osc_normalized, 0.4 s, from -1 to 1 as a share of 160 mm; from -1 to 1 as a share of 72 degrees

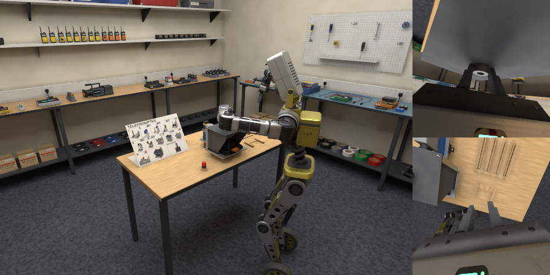R 305 -400 368, 26 0 -97, 0 -100 0, 30. L 467 -123 237, 9 -64 -77, 99 14 0, 33. Base. Camera -51 1502 874, 36 -85 -39, -92 -38 -1

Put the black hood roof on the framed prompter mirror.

[0.000, 0.000, 0.000, 0.000, 0.000, 0.000, 0.46, 0.002, -0.002, -0.006, -0.002, -0.001, 0.000, 0.11, 0.000, 0.000, 0.000]
